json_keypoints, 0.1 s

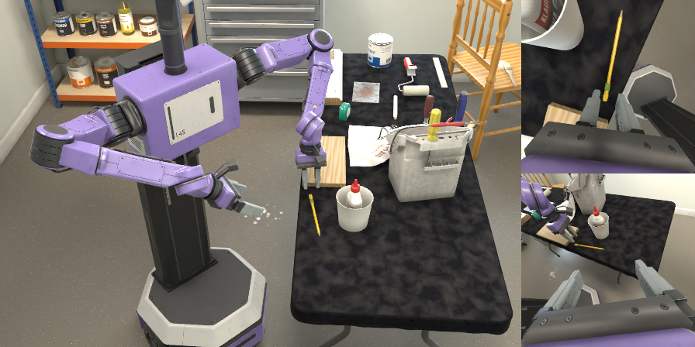R 452 -57 1027, 16 74 -65, 98 -21 0, 94. L 331 286 820, 15 -10 -98, -56 -83 0, 30. Camera 1484 -793 2139, -62 47 -63, 63 78 -4
{"right": {"points": [432.7, -145.7, 1105.5, 396.3, -45.0, 1027.0, 507.6, -68.6, 1027.6]}, "left": {"points": [314.0, 297.5, 937.7, 317.6, 265.3, 819.5, 345.4, 306.6, 819.5]}}

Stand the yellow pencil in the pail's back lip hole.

{"right": {"points": [433.4, -145.8, 1105.2, 396.8, -45.0, 1026.8, 508.4, -68.7, 1027.3]}, "left": {"points": [318.3, 296.3, 907.5, 321.9, 264.0, 789.4, 349.7, 305.3, 789.4]}}
